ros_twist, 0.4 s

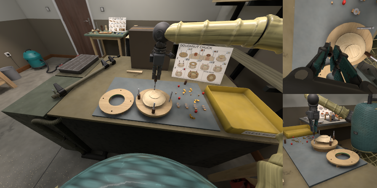R 654 -14 190, 1 1 -100, -100 0 -1, 13. Camera 132 11 517, 72 10 -69, 13 -99 0

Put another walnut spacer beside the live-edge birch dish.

twist: {linear: {x: 0.001, y: 0.001, z: -0.110}, angular: {x: 0.00, y: 0.00, z: 0.00}}
gripper: {position: 0.009}
